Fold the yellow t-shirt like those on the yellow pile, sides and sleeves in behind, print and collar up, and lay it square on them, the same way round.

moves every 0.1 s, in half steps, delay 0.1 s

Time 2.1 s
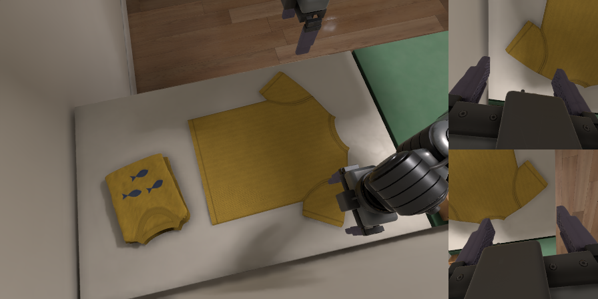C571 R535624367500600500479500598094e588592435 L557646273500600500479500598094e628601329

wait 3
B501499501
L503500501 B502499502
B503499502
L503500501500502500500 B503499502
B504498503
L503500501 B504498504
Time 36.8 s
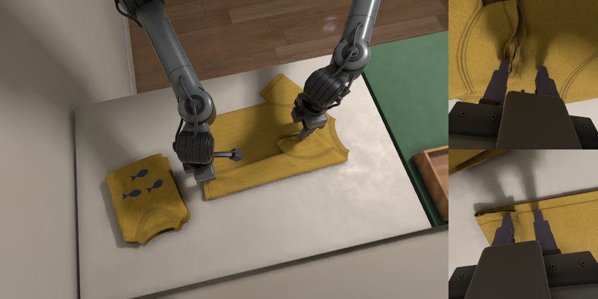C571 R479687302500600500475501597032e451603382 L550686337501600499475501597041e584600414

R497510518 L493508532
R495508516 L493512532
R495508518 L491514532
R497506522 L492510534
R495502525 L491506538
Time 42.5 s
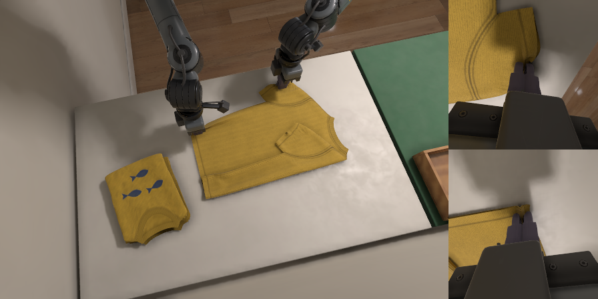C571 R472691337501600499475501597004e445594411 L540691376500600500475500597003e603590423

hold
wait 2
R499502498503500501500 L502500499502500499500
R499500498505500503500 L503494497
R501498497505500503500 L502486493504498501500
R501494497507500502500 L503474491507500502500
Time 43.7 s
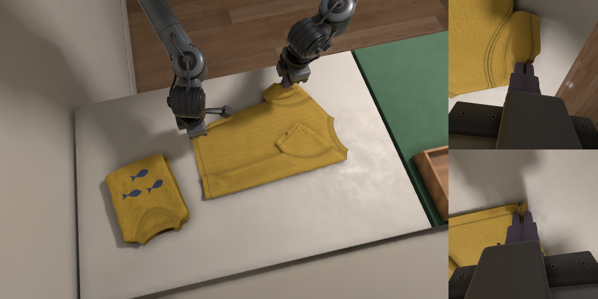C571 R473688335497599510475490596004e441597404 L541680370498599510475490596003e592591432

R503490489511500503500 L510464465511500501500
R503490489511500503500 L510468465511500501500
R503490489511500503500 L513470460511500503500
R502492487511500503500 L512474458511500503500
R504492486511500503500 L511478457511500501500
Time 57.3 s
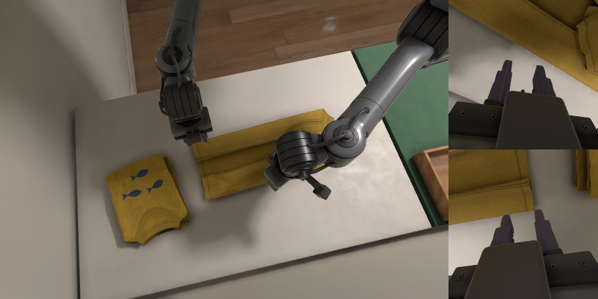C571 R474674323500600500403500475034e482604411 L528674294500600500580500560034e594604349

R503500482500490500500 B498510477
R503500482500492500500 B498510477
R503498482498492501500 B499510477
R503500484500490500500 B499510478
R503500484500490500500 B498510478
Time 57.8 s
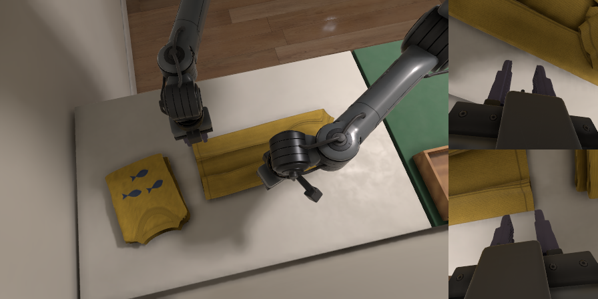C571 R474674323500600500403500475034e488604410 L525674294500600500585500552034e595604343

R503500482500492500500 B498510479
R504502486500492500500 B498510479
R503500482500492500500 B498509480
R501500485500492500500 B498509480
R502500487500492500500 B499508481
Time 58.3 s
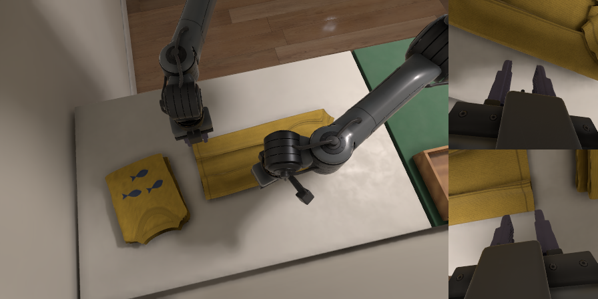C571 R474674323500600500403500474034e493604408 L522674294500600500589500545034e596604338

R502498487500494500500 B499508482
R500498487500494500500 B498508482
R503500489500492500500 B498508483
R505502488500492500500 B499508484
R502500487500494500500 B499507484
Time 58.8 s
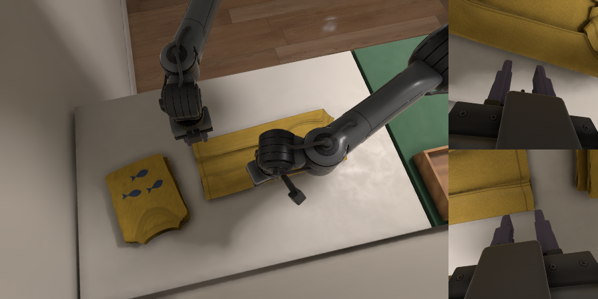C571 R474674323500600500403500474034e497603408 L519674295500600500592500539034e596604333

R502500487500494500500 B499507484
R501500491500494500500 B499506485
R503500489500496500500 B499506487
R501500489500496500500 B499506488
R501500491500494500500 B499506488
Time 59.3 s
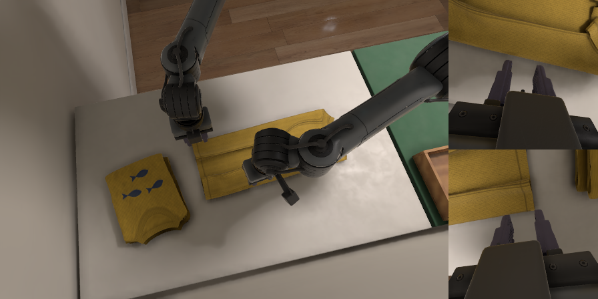C571 R474674323500600500403500475034e500602406 L517674295500600500594500533034e596604329

R501498491 B499505489
R502500493500496500500 B499504490
R502500493 B499504490
R500500494500496500500 B499504491
R500500494 B499504492
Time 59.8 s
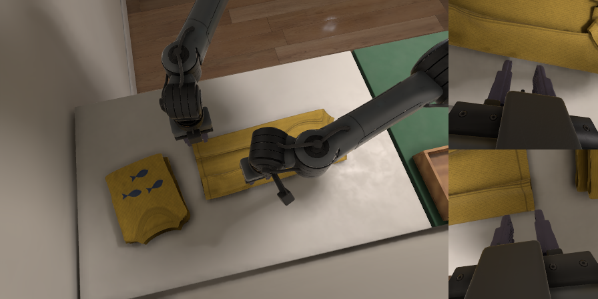C571 R474674323500600500403500475034e502602405 L515674296500600500596500529034e596604326

R501500496500498500500 B499503493
R501500496500498500500 B499503494
R499500496500498500500 B500502495
R501500496500498500500 B500502496
R499500498500498500500 B500501497
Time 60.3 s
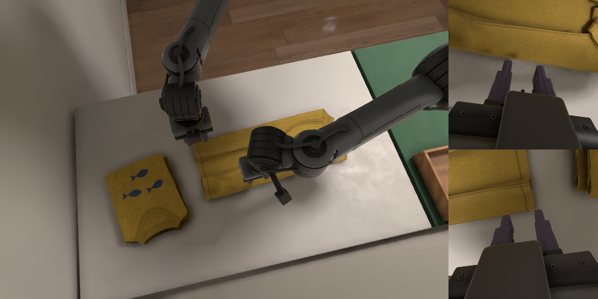C571 R474674323500600500403500475034e504601405 L515674296500600500596500527034e596604324

B500501498
R500500500 B500501498
hold
hold
hold
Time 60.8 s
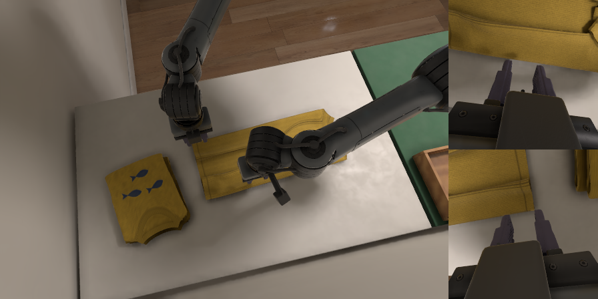C571 R474674323500600500403500475034e504601404 L514674296500600500597500526034e596604324

R500502500500500500503 L491500499500500500503
R501506502 L480500496
R501510504 L465500490
R501516504 L454500487
R501518504 L448502487
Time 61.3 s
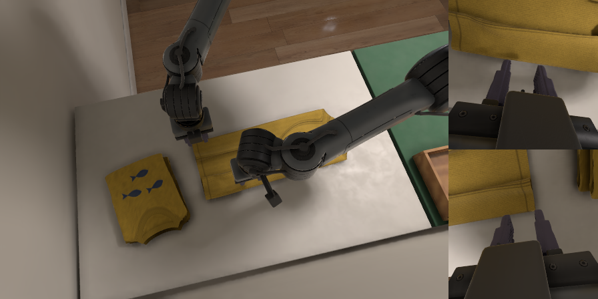C571 R474676323500600500403500475037e504601405 L509674295500600500597500526037e592603322

R501518504 L444506488
R503520503 L444510488
R503520501 L445512486
R500518500 L447518485500502500500
R500518500 L448524489
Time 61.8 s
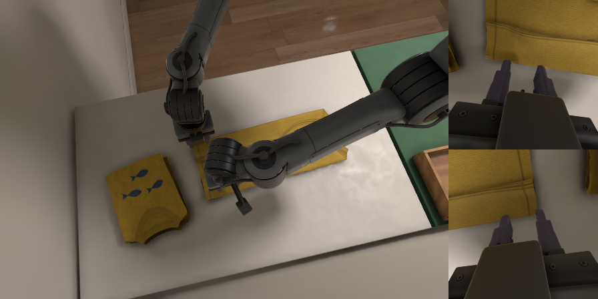C571 R475681324500600500403500475037e502601405 L494677291500600500597500526037e577599314

R500518500 L455532491
R501518502 L466536492
R501514502 L479530494
R500508500 L489520497
L496510499
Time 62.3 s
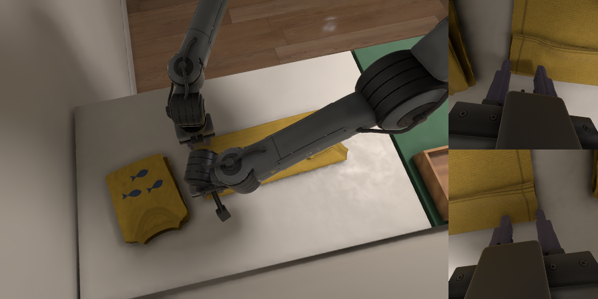C571 R474686324500600500403500475037e501600404 L484685289500600500597500525037e562591309

hold
hold
hold
R501504502 L500504500
R503516501 L503516501
R504528501 L503528501
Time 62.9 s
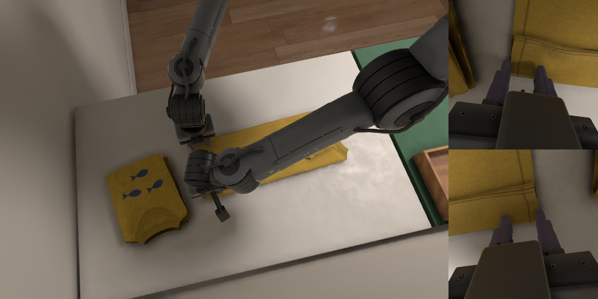C571 R475686324500600500403500475037e501600404 L484686289500600500597500525037e560590308

R502522499 L503524501
R500510500 L500510500
R501506502 L502506499
R501506502
R501506502 L503506501
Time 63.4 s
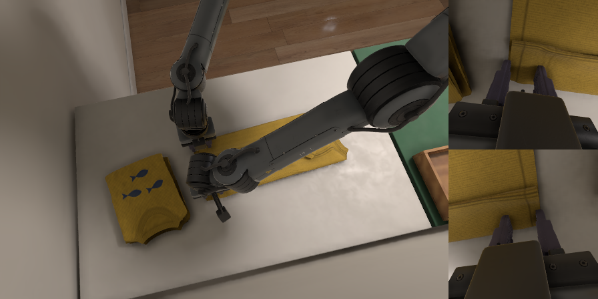C571 R475690324500600500403500475037e500600403 L484690289500600500597500525037e558588308

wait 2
R503508501
R505508503 L504504501
R508506504500500500493 L507504502500500500494
R510506505 L509506503
R510508505502500499490 L511506503500500500490
R510508505 L513506502
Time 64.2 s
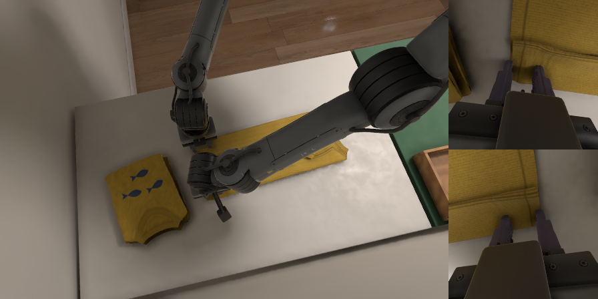C571 R476690324499600500403499475037e500600403 L484690289499600500597501525027e559589308

R513508506 L513508502501500497492
R513508506499500498490 L514508504
R511508507499500498490 L512508505499500498494
R509508508502500499496 L514508506
R511508507502500499491 L514508506500500500495
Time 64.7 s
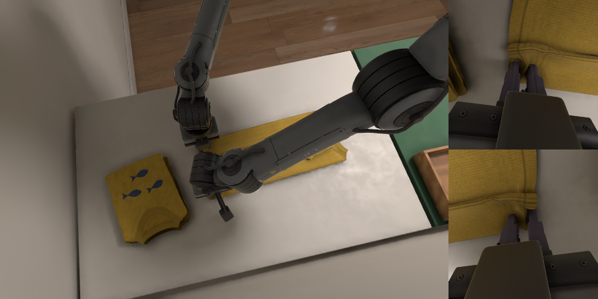C571 R477690324500600499403499475015e501600404 L486690290500600500597500525014e561590309

R513508506 L516508503
R513508508502500499495 L514508504501500497495
R511510507502500499495 L514508504501500497495
hold
R509508508
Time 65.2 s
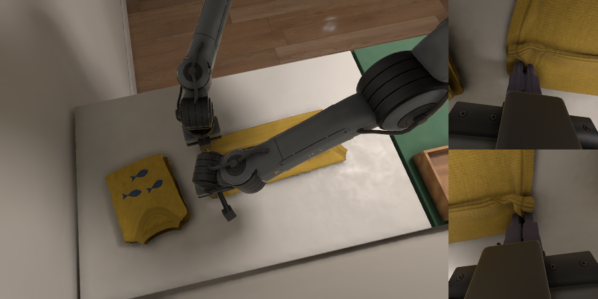C571 R478690325499600500403499475007e502601404 L487691290499600500597501525004e563592309

L509508503
L509508503499500498490
L509508503
hold
hold
R506506506501500497500 L509504503
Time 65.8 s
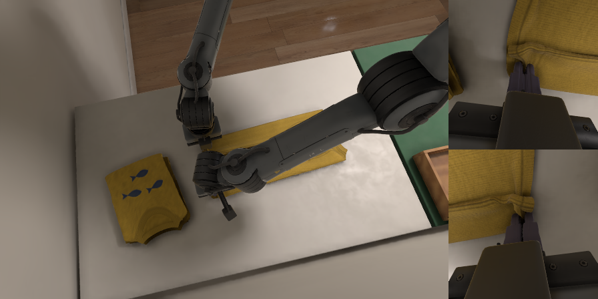C571 R479690325499600500403499475007e502601405 L487690290499600499597501525004e563592309

R507500508 L511500503501498497500
R509492508 L511492503502498499500
R508482506501500502500 L509482503501500502500
R509472501499500503500 L511472503
R514466504499500503500 L512466505499500504500
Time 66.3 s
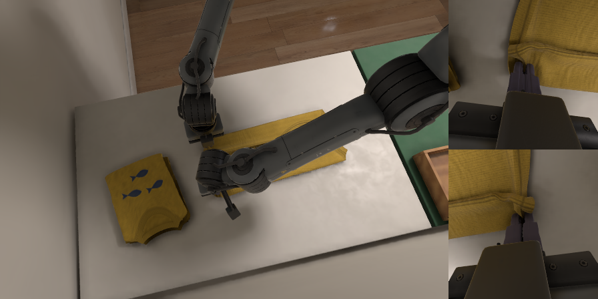C571 R480687326499600500403499475007e503601406 L490688291499600500597501525004e567594309

R516462505499500504500 L516462505499500504500
R520458504499500504500 L521458506499500504500
R523456505499500504500 L523456505499500504500
R528456508499500504500 L527456506499500504500
R530458509500500506500 L532458509497500505500
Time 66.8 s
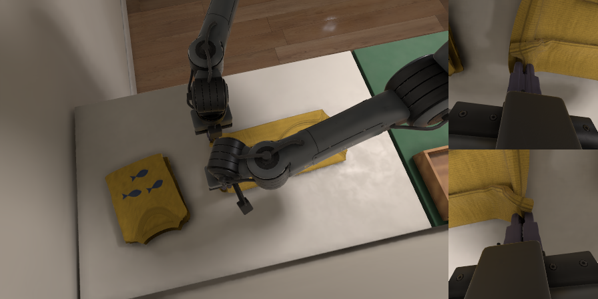C571 R486676327495600499403495475007e507603413 L495676292495600499597505526004e579599313

R532458509498500507500 L532458509497500505500
R537460509497500505500 L535460510499500504500
R539464511499500504500 L537462511499500504500
R539466511499500504500 L542466512499500504500
R541466510499500504500 L543468511497500505500
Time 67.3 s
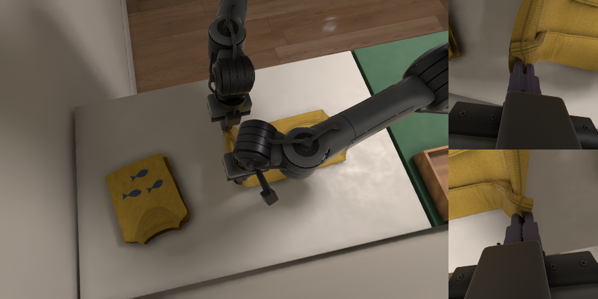C571 R496665330490599497404490475007e509604420 L505664295490599498596511525004e591603322

R544470513500500506500 L543472511497500505500
R546474513500500506500 L545474511499500504500
R546476513497500505500 L546476513500502506500
R548478512497500505500 L549478514
R552482513499500504500 L551482515499500504500
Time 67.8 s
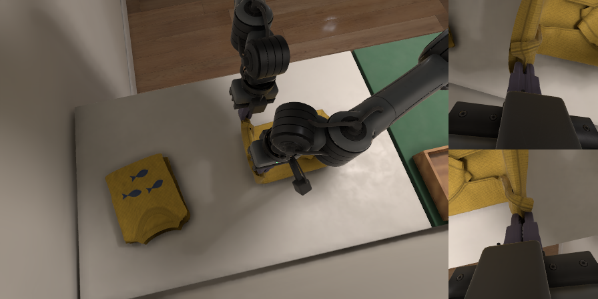C571 R508657333485599496404484475007e508604425 L517657298484599496596516525004e602605335

R550486513500500506500 L550486513497500505500
R553490515499500504500 L552490513497500505500
R550492513499500504500 L552492513498500507500
R552496513499500504500 L553496515500500506500
R554500512497500505500 L553500515499500504500
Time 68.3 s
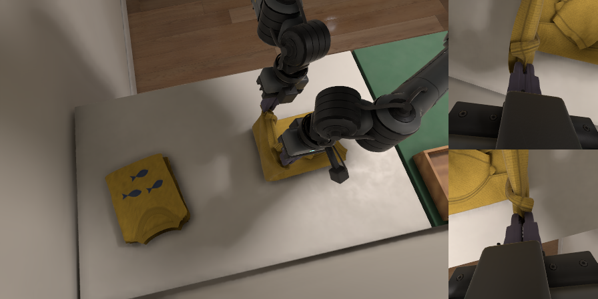C571 R523653337480598495405479475007e504603425 L532653302479598495595521524004e615602345

R553504515497500505500 L553504515499500504500
R551506515500500506500 L552508513497500505500
R550510513499500504500 L550510513498500507500e596468472
R550512511499500504500 L550512513500500506500e591462471
R549516514500500506500 L547516516500500506500e588456461
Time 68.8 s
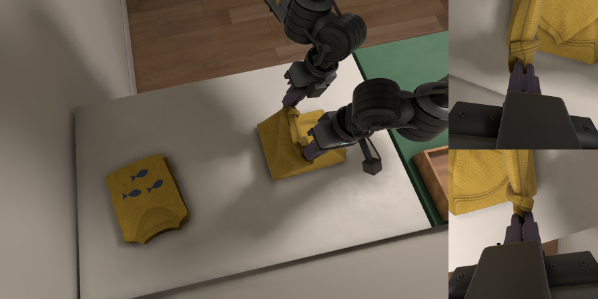C571 R537655341475597493406474476007e500603420 L546655305475597494593526524004e637596344

R547518510497500505500 L547520510497500505500e585450456
R545522511499500504500 L545522511498500507500
R542526514499500504500 L542524514500500506500
R543528511497500505500 L543528511497500505500
R539530511499500504500 L539530511498500507500
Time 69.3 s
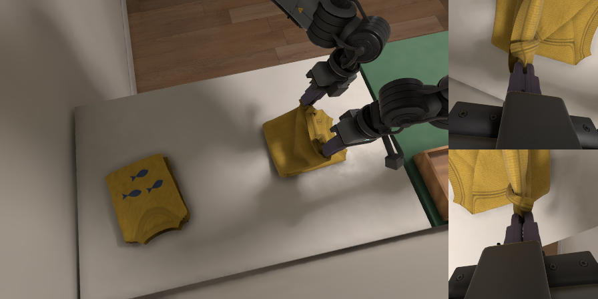C571 R550661344470595492408469476007e502602412 L559661309470595493592531524004e657584335

R537532511499500504500 L538532509498500507500
R535534510499500504500 L536534507497500505500
R530536507499500504500 L532536509497500505500
R528538508497500505500 L528538510497500505500
R525538507497500505500 L525538507499500504500
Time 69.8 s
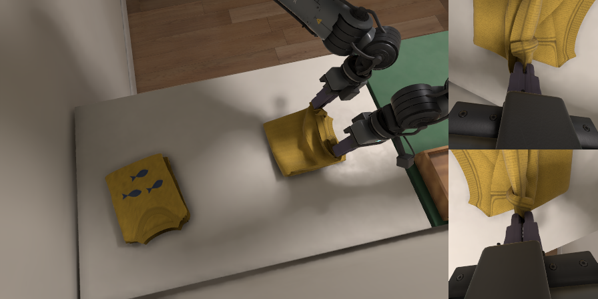C571 R559671347465593491410464477006e507602405 L569670312465593491590536523004e665576335

R521536506499500504500 L521536506500500506500
R518532505499500504500 L518534505
R516530505499500504500 L514532506499500504500
R509526503 L509526503
R507520502499500503500 L507520502499500503500
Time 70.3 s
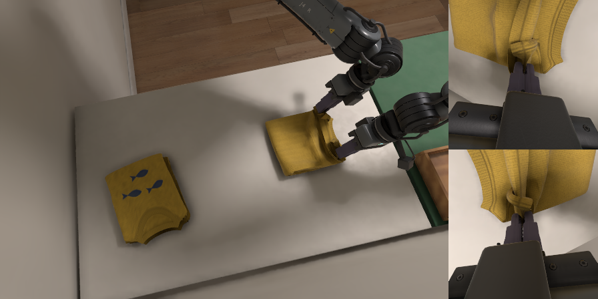C571 R564680348461591490411459477006e513601400 L574680313461592490589540523004e666575336

R504514501 L504514501499500503500
R504510501 L502508499
hold
L500502500
hold
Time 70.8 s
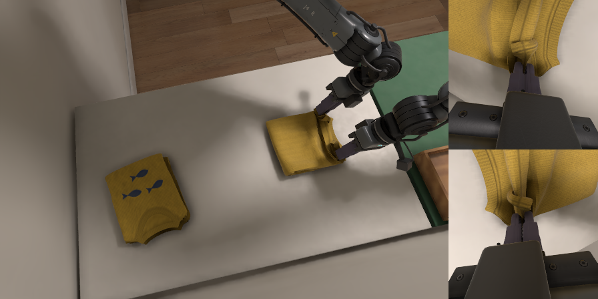C571 R565683348460591490412458478006e515601398 L575683313460591490588542523004e665576336

hold
hold
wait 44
R502500499500500500509 L500498500500500500512e501500508
R503498501500500500519 L503498501500500500522
R504498501 L505498503
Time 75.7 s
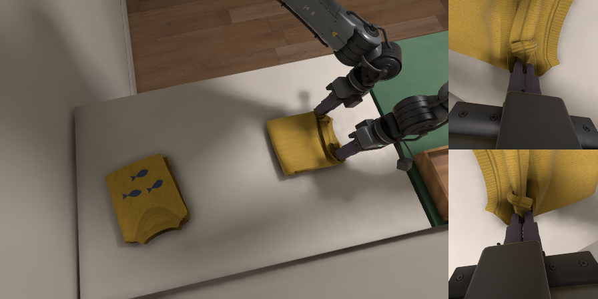C571 R565683348460591490412459478006e515601398 L575683313460591490588541523004e665576337

R505498503500500500530 L505498503500500500533
R507498502 L507498502
R507498502500500500525 L507498502500500500517
R509498501 L509498501
R509496501 L509498501
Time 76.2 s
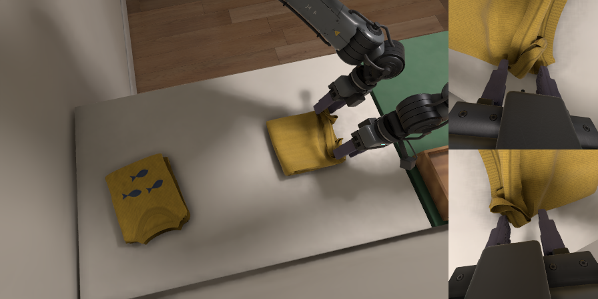C571 R567682349460591490412459478044e516601398 L577682314460591490588541523044e666575337

R509496503 L509498503
R509498503 L509498501
R507500502
hold
hold
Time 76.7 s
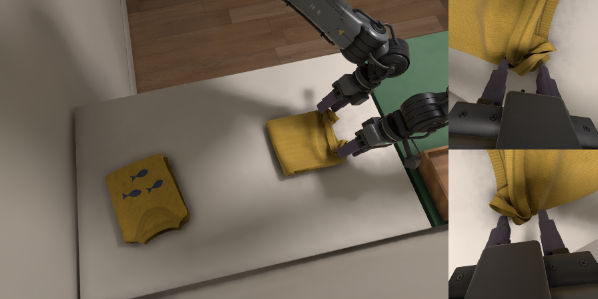C571 R569682349460591490412459478044e518601398 L579682314460591490588541523044e667573337

L501500502
hold
hold
hold
hold
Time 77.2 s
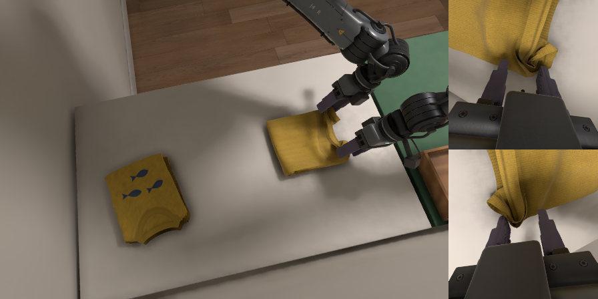C571 R569682349460591490412459478044e518601398 L579682314460591490588541523044e667573337

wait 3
R501500497503498491500 L499500503503500489500
R503500495506498479500 L498500507506500479500
R498500494507500475500 L494498506507500477500
R501500496507500475500 L497500505507500475500
R503500497507500475500 L499500504507500475500
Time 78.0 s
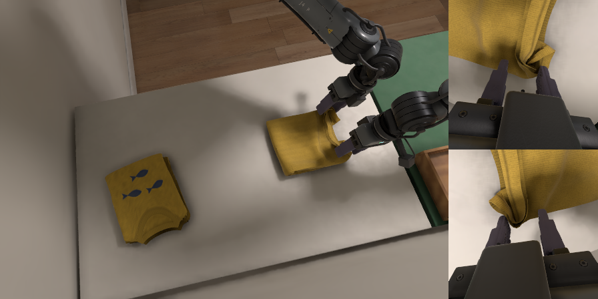C571 R569682348474596493407473476044e515602403 L578682315474596494593527524044e665576337

R501500497505500477500 L499502504505500477500
R502502499506500479500 L501502502505500477500
R504502501506500479500 L504504501505500477500
R507504502505500482500 L506504500505500482500
R509506503502500487500 L509504503504500486500
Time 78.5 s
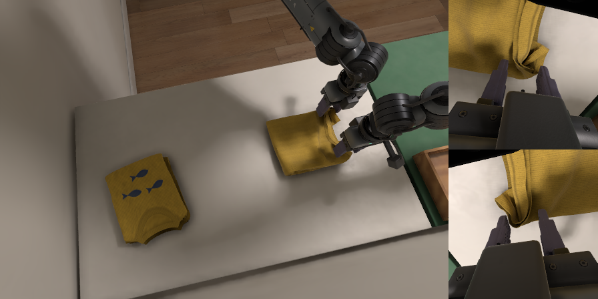C571 R570682348495600499403495475044e516604414 L579682316495600498597505525044e658583336

R513504502502500493500 L514504504
R516502503501500497500 L516504503501500497500
R520500504 L520502504
R521502506 L521502506
R521506506 L523506505
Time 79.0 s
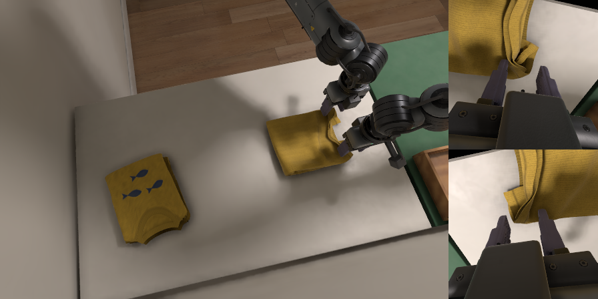C571 R574683349500600500403500474044e519604416 L583683317500600500597500525044e657583338

R521510506 L521510506
R518512505 L518512505
R518514505 L521514506
R521512506 L523512505
R523510507 L523510507e511488503
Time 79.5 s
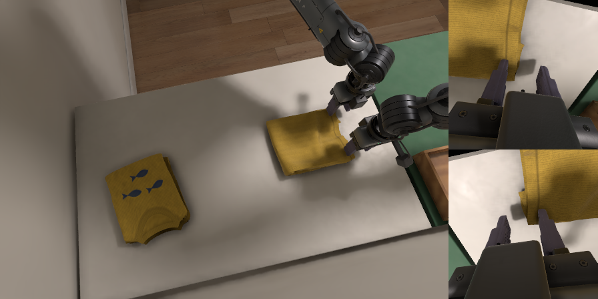C571 R580686351500600500403500474044e521604413 L589686319500600500597500525044e661581336

R521506506 L519506507e510490505
R516502503 L516504503
R507494502 L508494499
R503484501 L502484499
R498474501 L498472501
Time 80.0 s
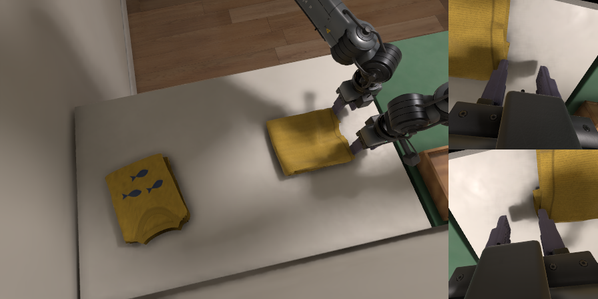C571 R584686352500600500403500474044e523604412 L593686320500600500597500525044e663578337

R497466499 L496464499
R497462499 L497462499
R493464498 L493464498
R480468496 L482468495
R466472492501500497500 L466472492501500497500
